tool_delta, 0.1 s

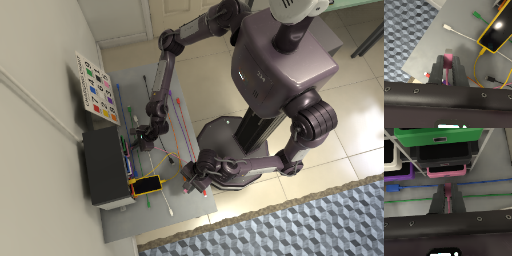R -224 1208 380, -60 79 -16, -27 -1 96, 10. L 23 1085 169, -30 91 -30, -71 0 70, 14. Base. Camera 1255, 3 93 37, 100 -4 0

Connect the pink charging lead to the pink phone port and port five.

R502499502500500500490 L500500500500500500494
